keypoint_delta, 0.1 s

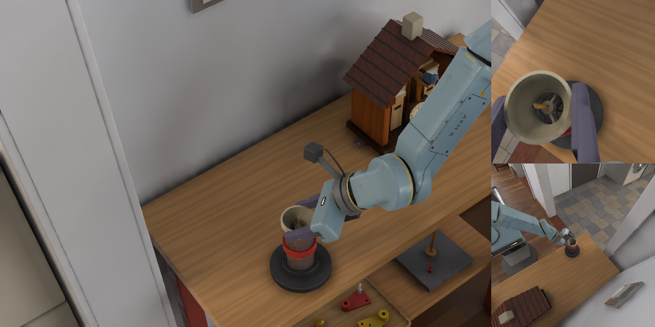R 13 944 785, -77 59 26, 31 0 95, 56. Camera 1080, -6 72 69, 100 9 0

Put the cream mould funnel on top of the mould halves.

R500501500502500506499501495
